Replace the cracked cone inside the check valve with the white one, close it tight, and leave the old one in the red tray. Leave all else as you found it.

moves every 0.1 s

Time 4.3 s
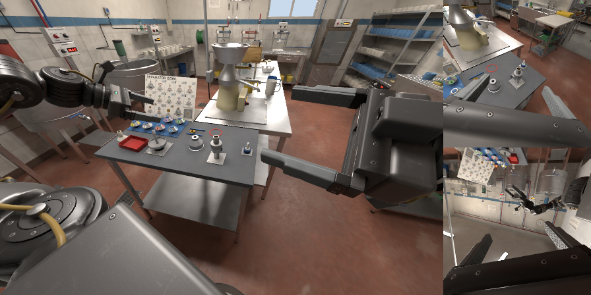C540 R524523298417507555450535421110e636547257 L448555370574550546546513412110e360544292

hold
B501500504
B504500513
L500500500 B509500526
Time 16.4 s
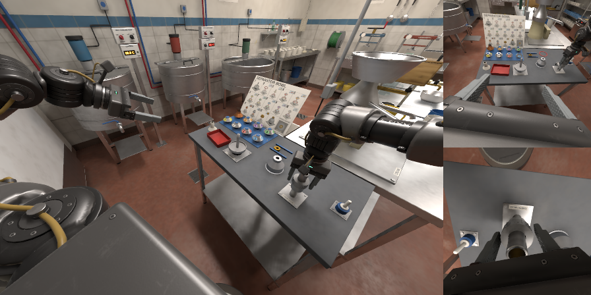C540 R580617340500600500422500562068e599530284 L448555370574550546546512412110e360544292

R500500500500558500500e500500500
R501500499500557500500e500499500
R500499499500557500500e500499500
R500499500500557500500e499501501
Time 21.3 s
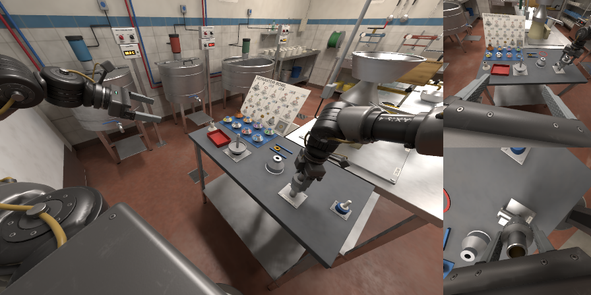C540 R580616340500600500497500400057e595521283 L448555370574550546546512412110e360544292

R500499500500466500500
R500499500500487500500
hold
hold
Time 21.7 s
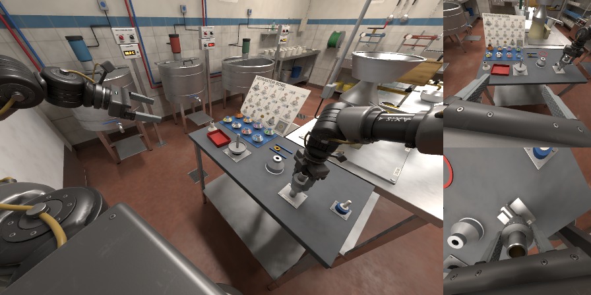C540 R580616340500600500517500401057e594520283 L448555370574550546546512412110e360544292

R500499500500500500511
hold
hold
hold
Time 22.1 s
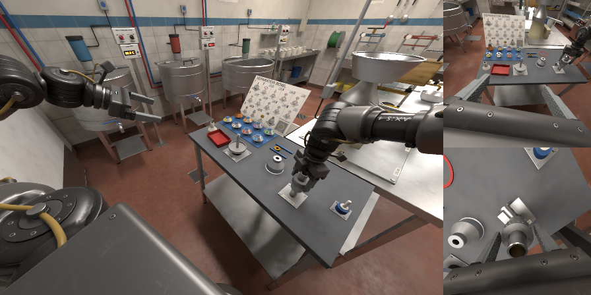C540 R580616340500600500517500402068e594520283 L448555370574550546546512412110e360544292

R501501499500504500500
R501501499500523500500
R500500500500544500500
R500500500500555500500
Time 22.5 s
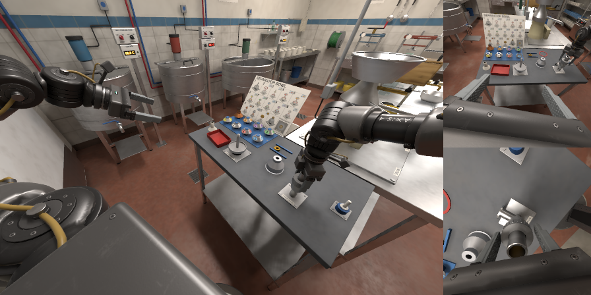C540 R580616340500600500475500403068e596522283 L448555370574550546546512412110e360544292

R501500500500557500500
R500500500500558500500
R500500500500557500500
R500500499500557500500
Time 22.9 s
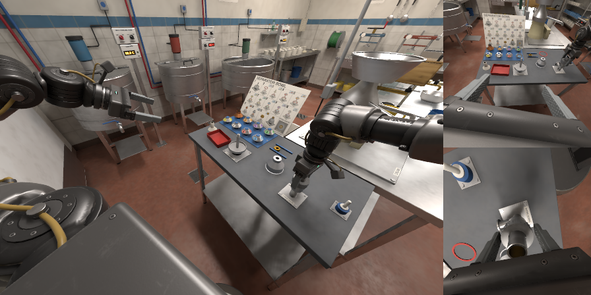C540 R580616340500600500411500454068e599528284 L448555370574550546546512412110e360544292

R500500499500558500500e502506501
R500500500500557500500e499499500
R500500500500557500500e498497500
R500499500500557500500
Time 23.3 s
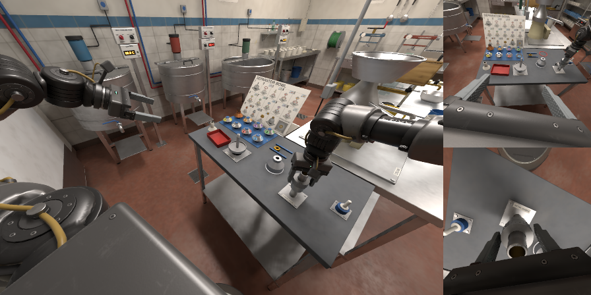C540 R580616340500600500407500536068e599529284 L448555370574550546546513412110e360544292

R500500500500558500500e500500500
R501500500500557500500e498498501
R500500499500557500500e498498501
R500500499500557500500e500500500
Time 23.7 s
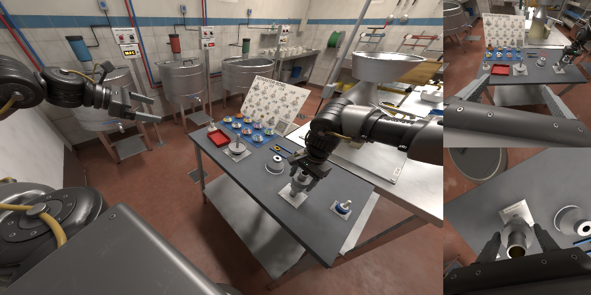C540 R580616340500600500455500589068e599529284 L448555370574550546546512412110e360544292

R500500500500557500500e500500500
R501500500500557500500e500500500
R500500500500557500500e499501501
R500500500500557500500e500500500
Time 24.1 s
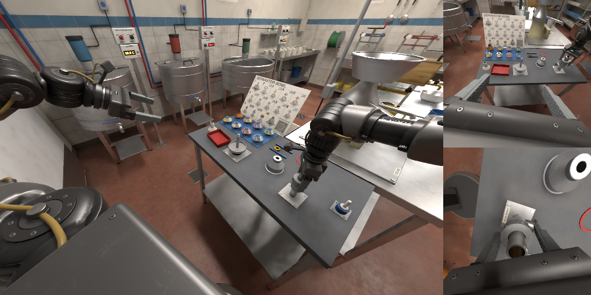C540 R580616340500600500545500589068e599529284 L448555370574550546546512412110e360544292

R500499500500558500500e500500500
R500500499500557500500e500500500
R500500499500558500500e500500500
R500500500500557500500e499499500
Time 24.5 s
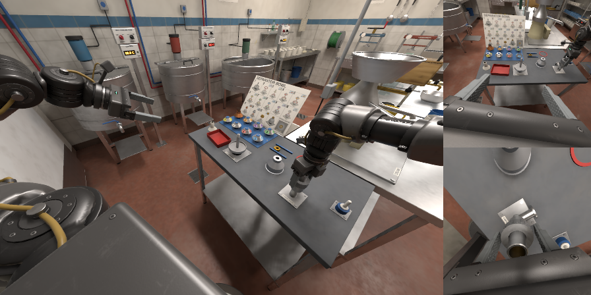C540 R580616340500600500597500526068e599529284 L448555370574550546546512412110e360544292

R501499500500557500500
R500500500500557500500e502504500
R500500500500553500500e501502500
R500500499500534500500
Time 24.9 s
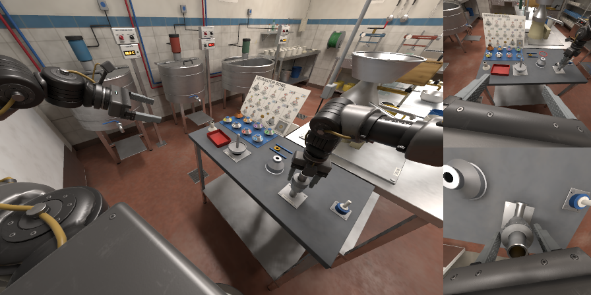C540 R580616340500600500587500451068e599530284 L448555370574550546546512412110e360544292

R500500499
hold
R500500500500500500460
R500500500500500500460
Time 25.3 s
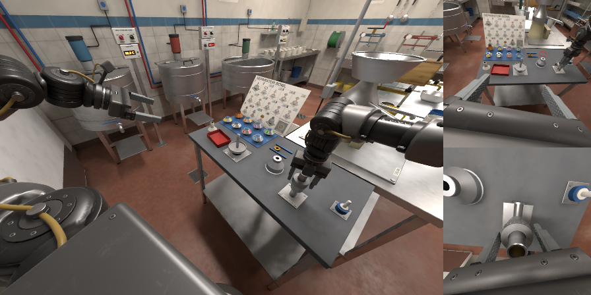C540 R580616340500600500585500447068e600531284 L448555370574550546546512412110e360544292

R500500500500500500460
R500500500500500500460
R500500500500496500490
R500500500500477500490
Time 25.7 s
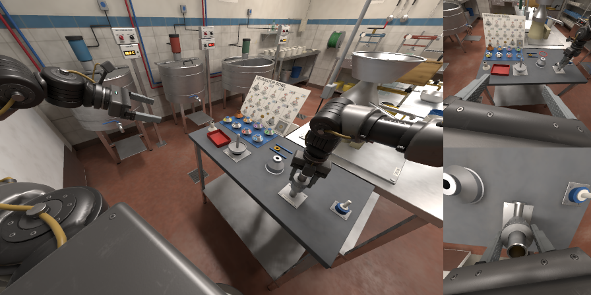C540 R580616340500600500588500452057e599531284 L448555370574550546546513412110e360544292

R500500500500456500490
R500500500500445500500e494485498
R500500500500442500500
R500500500500442500500
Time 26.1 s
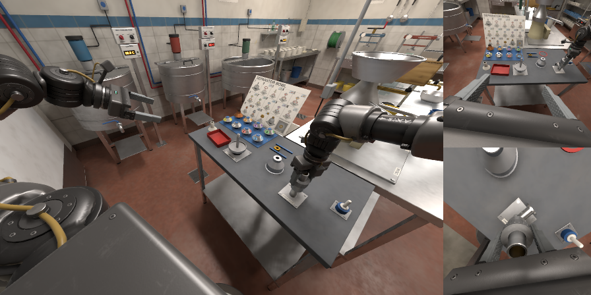C540 R581616340500600500596500528057e597525283 L448554370574550546546513412110e360544293

R500500500500442500500
R500500500500443500500
R500500500500443500500e495493500
R500500500500443500500e498497500
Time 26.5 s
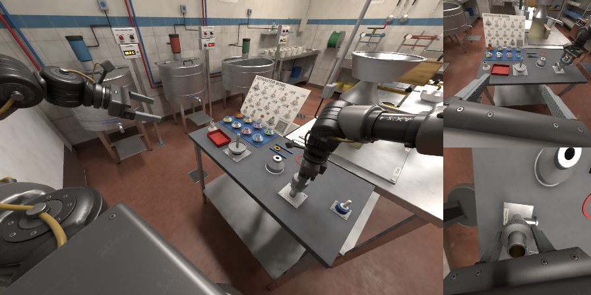C540 R580616340500600500543500590057e595521283 L448555370574550546546512412110e360544293

R500500500500443500500e499500501
R500500500500443500500e500500500
R500500500500443500500e499499500
R500499500500443500500e499499500
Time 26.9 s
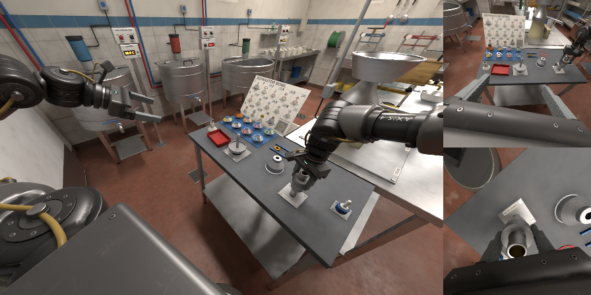C540 R580615340500600500463500593057e595521283 L448555370574550546546513412110e360544293

R500499500500442500500e499500501
R500499500500442500500e499500501
R500499500500442500500e500501501
R500499500500443500500e500500500
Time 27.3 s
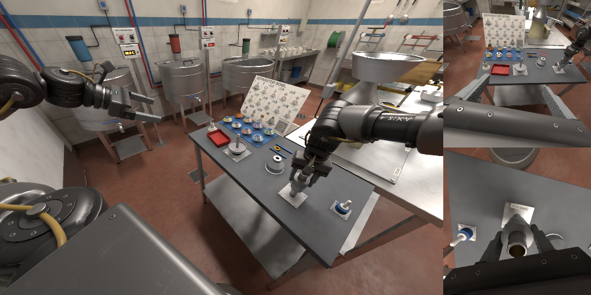C540 R580615340500600500406500533057e595521283 L448555370574550546546512412110e360544292

R500499500500443500500e499499500
R500499500500443500500e499499500
R500499500500442500500e500500500
R500499500500442500500e499499500
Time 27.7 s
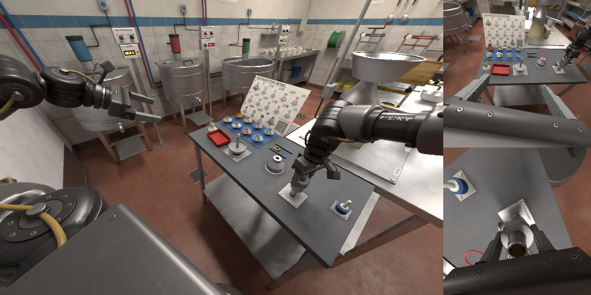C540 R580615340500600500407500462057e595521283 L448555370574550546546512412110e360544292

R500499500500442500500e498498500
R500499500500443500500e499499500
R500499500500443500500e501501500
R500499500500442500500e501501500
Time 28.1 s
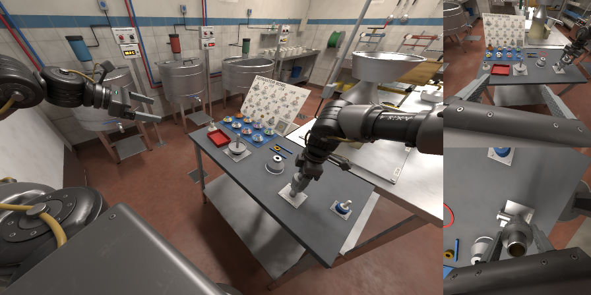C540 R580615340500600500476500403057e595521283 L448555370574550546546512412110e360544292

R500499500500447500500
R500499500500466500500
R500500500500487500500
hold
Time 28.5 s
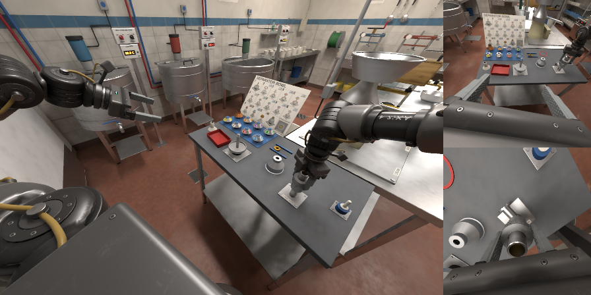C540 R580615340500600500517500401057e594519283 L448555370574550546546512412110e360544292

hold
R500500500500500500512
hold
hold
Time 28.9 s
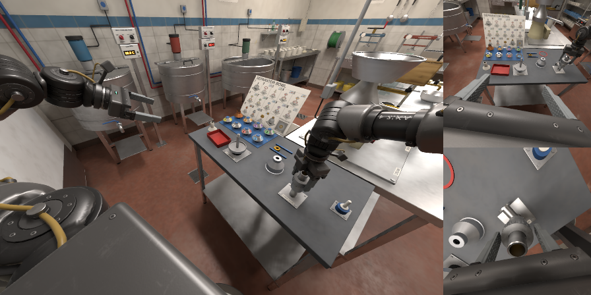C540 R580615340500600500517500401069e594519283 L448555370574550546546512412110e360544292

hold
R501500499500504500500
R501500499500523500500
R500500500500544500500
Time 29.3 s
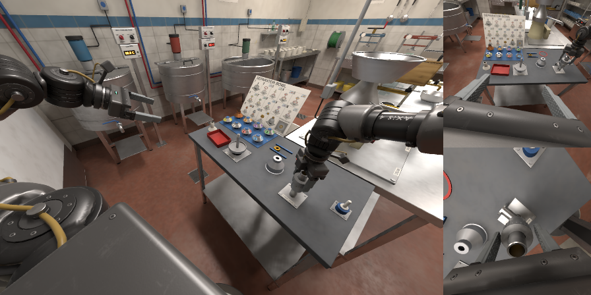C540 R581615340500600500504500400069e595520283 L448555370574550546546512412110e360544292

R500500500500555500500
R500500500500557500500
R501500500500557500500
R500500500500557500500
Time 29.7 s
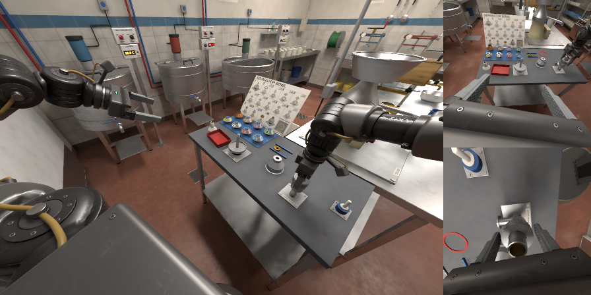C540 R581615340500600500422500437069e598526283 L448555370574550546546512412110e360544292

R500500499500557500500
R500500500500557500500e501504501
R501500500500557500500e499498500
R500499500500557499500e498498500
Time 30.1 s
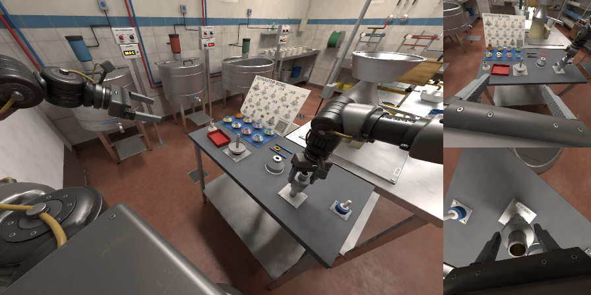C540 R581615340500600500401500515069e599528283 L448555370574550546546513412110e360544292

R500500499500557500500e500499500
R500500500500557500500e500500500
R500500500500557500500e500500500
R500501500500558500500e499501501
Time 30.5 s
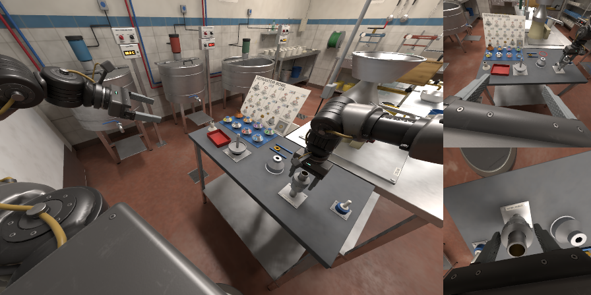C540 R580615340500600500445500584069e599528283 L448555370574550546546512412110e360544292

R500500499500557500500e501501500
R500500499500557500500e500502501
R500500500500557500500e499499500
R500500500500557500500e498499501
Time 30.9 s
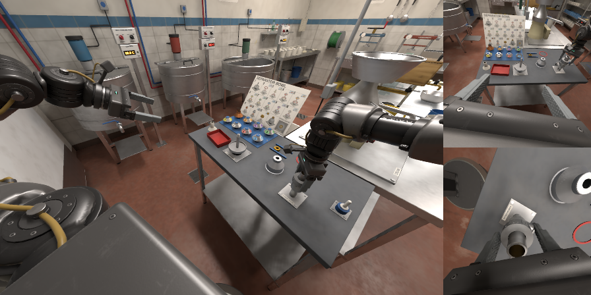C540 R580615340500600500525500597069e599528284 L448555370574550546546513412110e360544292

R500499500500558500500e500500500
R500500500500558500500e500500500
R501500500500557500500e500500500
R500500499500556500500e500500500
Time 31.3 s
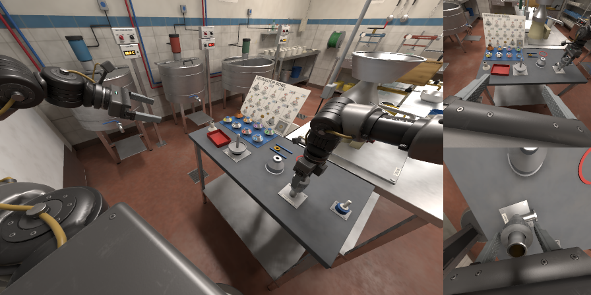C540 R580615340500600500589500546069e599528284 L448555370574550546546512412110e360544292

R500500499500557500500e500500500
R500499500500557500500e500500500
R501499500500557500500e501502500
R500500500500554500500
